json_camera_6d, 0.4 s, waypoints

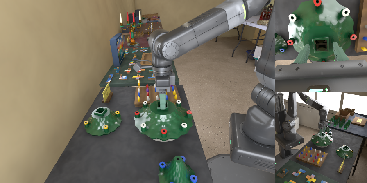R 97 37 604, 9 86 50, 9 -51 86, 60. Base. Camera 478, -9 -86 -50
{"arm": {"position": [0.097, 0.037, 0.604], "rotation": [-0.992, 0.032, 0.125, 0.092, -0.507, 0.857], "gripper": 0.060}, "base": [0.000, 0.000, 0.000]}

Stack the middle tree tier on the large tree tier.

{"arm": {"position": [0.038, 0.003, 0.598], "rotation": [-0.985, 0.001, 0.175, 0.150, -0.508, 0.848], "gripper": 0.063}, "base": [0.000, 0.000, 0.000]}
